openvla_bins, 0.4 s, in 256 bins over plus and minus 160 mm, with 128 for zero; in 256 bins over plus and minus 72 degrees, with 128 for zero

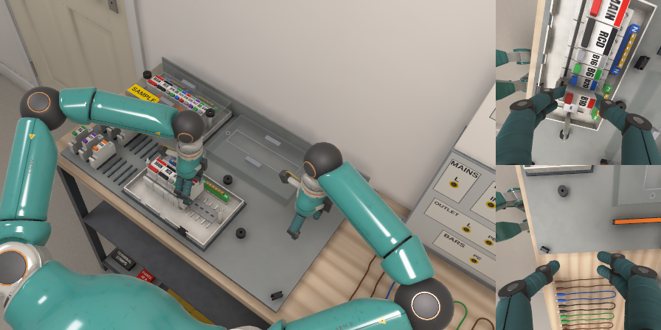R 127 131 1082, -5 59 81, 60 -63 50, 55, tips 0 -37 146, 12 36 147, -12 36 147. L -142 56 1228, -5 59 80, 39 -73 57, 44, tips 0 29 146, 12 -25 147, -12 -39 147. Base. Camera 1126, 6 -59 -80

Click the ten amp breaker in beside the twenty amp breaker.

128 128 128 128 128 128 113 128 128 128 128 128 128 128 128 128 126 137 140 128 128 128 59 128 128 128 128 128 128 128 128 128 128 128 128
